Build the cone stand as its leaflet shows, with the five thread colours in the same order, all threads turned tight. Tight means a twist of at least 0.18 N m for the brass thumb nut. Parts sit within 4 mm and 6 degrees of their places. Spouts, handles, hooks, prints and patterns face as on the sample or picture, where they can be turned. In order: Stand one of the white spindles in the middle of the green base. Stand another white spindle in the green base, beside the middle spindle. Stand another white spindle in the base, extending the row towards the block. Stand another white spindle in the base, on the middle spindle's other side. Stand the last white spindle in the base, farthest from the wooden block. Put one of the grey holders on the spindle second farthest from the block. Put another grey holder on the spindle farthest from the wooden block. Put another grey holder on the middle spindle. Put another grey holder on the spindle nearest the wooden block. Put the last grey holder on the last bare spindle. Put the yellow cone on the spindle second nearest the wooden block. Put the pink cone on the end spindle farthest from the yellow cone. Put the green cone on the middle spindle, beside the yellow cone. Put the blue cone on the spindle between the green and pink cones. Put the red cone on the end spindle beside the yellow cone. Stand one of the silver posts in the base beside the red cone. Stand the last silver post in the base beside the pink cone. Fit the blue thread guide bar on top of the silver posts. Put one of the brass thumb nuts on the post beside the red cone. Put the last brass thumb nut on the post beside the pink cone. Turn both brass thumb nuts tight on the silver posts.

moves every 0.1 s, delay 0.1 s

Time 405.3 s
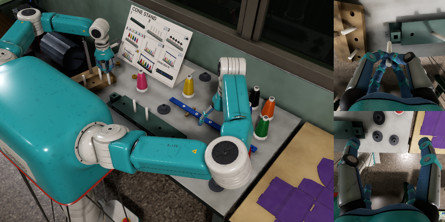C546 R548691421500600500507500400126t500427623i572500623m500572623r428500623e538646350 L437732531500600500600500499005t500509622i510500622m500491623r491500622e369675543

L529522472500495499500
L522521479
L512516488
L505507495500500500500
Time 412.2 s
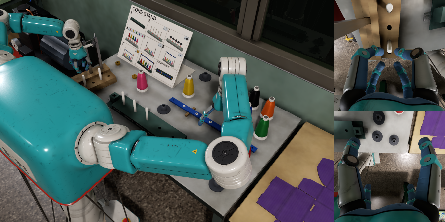C546 R548691421500600500507500400126t500427623i572500623m500572623r428500623e538646350 L399743550500600500599500483028t500520623i521500623m500479623r479500623e331672538

L499520499t500495500i496500500m500505500r505500500
L500515500i496500500m500505500r505500500
L499512499t500495500i496500500m500505500r505500500
L499506499t500495500i496500500m500506500r506500500
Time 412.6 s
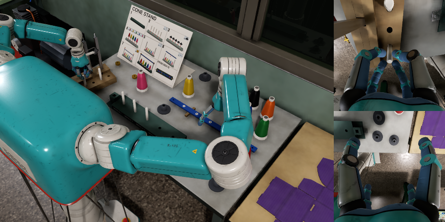C546 R548691421500600500507500400126t500427623i572500623m500572623r428500623e538646350 L399752550499600500598501483016t500515623i517500623m500485623r485500623e332676538

L500501500t500495500i496500500m500506500r506500500
L500499500t500495500i495500500m500506500r506500500
Lt500501500i495500500m500501499r501500499
Li495500500
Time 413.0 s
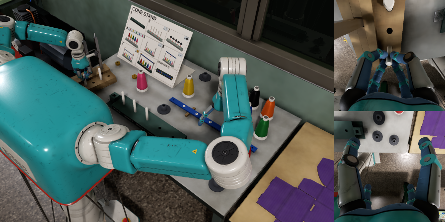C546 R548691421500600500507500400126t500427623i572500623m500572623r428500623e538646350 L399754550499600500598501483009t500511624i512500623m500489625r489500624e332676538

Lt500492496i492500496m500512494r512500494
Lt500480489i477500483m500528482r527500482
Lt500476484i470500475m500533474r534500474
L500496499i471500477r532500475
